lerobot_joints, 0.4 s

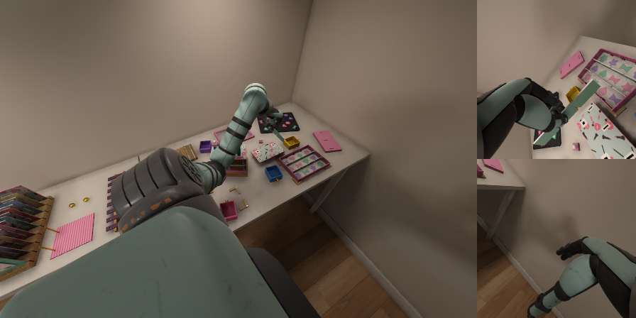R joints 46 65 -40 139 83 -113 110, 398 -199 236, 0 0 -100, 100 0 0, 81, tips 13 -10 103, 18 89 104, 3 90 105. L joints 23 30 25 106 69 -115 22, 485 436 203, 6 11 -99, -99 12 -4, 0, tips 13 -34 104, 18 -44 105, 4 -44 104. Torso joints 310. Base. Head 55 47. Camera 70 66 637, 34 56 -75, 82 -57 -5
{"right_j1.pos": 45.9, "right_j2.pos": 64.7, "right_j3.pos": -39.9, "right_j4.pos": 139.4, "right_j5.pos": 82.7, "right_j6.pos": -113.2, "right_j7.pos": 109.5, "right_grip.pos": 100, "right_thumb_x.pos": 12.7, "right_thumb_y.pos": -10.3, "right_thumb_z.pos": 103.3, "right_index_x.pos": 17.8, "right_index_y.pos": 89.0, "right_index_z.pos": 104.3, "right_middle_x.pos": 3.4, "right_middle_y.pos": 89.6, "right_middle_z.pos": 105.3, "left_j1.pos": 22.8, "left_j2.pos": 29.6, "left_j3.pos": 24.7, "left_j4.pos": 106.0, "left_j5.pos": 68.6, "left_j6.pos": -115.3, "left_j7.pos": 22.0, "left_grip.pos": 0, "left_thumb_x.pos": 12.5, "left_thumb_y.pos": -33.9, "left_thumb_z.pos": 103.9, "left_index_x.pos": 18.4, "left_index_y.pos": -44.1, "left_index_z.pos": 105.1, "left_middle_x.pos": 4.0, "left_middle_y.pos": -44.3, "left_middle_z.pos": 104.4, "t1.pos": 310.3, "forward.pos": 0.0, "left.pos": 0.0, "turn_left.pos": 0.0, "pan.pos": 55.0, "tilt.pos": 47.0}

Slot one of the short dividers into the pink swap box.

{"right_j1.pos": 45.9, "right_j2.pos": 64.8, "right_j3.pos": -39.8, "right_j4.pos": 139.4, "right_j5.pos": 82.7, "right_j6.pos": -113.2, "right_j7.pos": 109.6, "right_grip.pos": 100, "right_thumb_x.pos": 12.6, "right_thumb_y.pos": -10.3, "right_thumb_z.pos": 103.3, "right_index_x.pos": 17.8, "right_index_y.pos": 89.0, "right_index_z.pos": 104.3, "right_middle_x.pos": 3.4, "right_middle_y.pos": 89.6, "right_middle_z.pos": 105.3, "left_j1.pos": 28.7, "left_j2.pos": 22.9, "left_j3.pos": 13.2, "left_j4.pos": 105.1, "left_j5.pos": 55.3, "left_j6.pos": -110.7, "left_j7.pos": 27.1, "left_grip.pos": 0, "left_thumb_x.pos": 13.6, "left_thumb_y.pos": -45.9, "left_thumb_z.pos": 99.0, "left_index_x.pos": 17.0, "left_index_y.pos": -36.8, "left_index_z.pos": 102.0, "left_middle_x.pos": 4.1, "left_middle_y.pos": -39.6, "left_middle_z.pos": 101.9, "t1.pos": 310.3, "forward.pos": -0.2, "left.pos": 0.3, "turn_left.pos": 0.0, "pan.pos": 55.0, "tilt.pos": 47.0}
